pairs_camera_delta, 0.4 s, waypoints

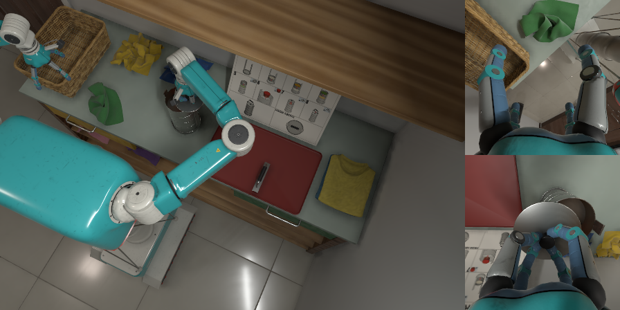R -150 -206 1242, 1 34 94, -35 -88 33, 11, tips 0 -9 121, 19 0 121, 0 16 120, -7 0 121. L -647 -299 1237, 1 35 94, 92 37 -14, 126, tips 0 73 123, 73 0 123, 0 -73 123, -73 0 123. Base. Camera 1330, 0 -34 -94

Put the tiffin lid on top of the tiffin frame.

R: position x=-37 y=-14 z=+7 rotation rx=+0.3 ry=-0.1 rz=+0.0 grip=-11 thumb thumb_x=-1 thumb_y=+6 thumb_z=-3 index index_x=-10 index_y=+0 index_z=-4 middle middle_x=-3 middle_y=-11 middle_z=-7 ring ring_x=+11 ring_y=+0 ring_z=-6 | L: position x=+0 y=+0 z=+0 rotation rx=+0.4 ry=+0.0 rz=+0.0 | base forward=+0 left=+0 turn_left=+0.0
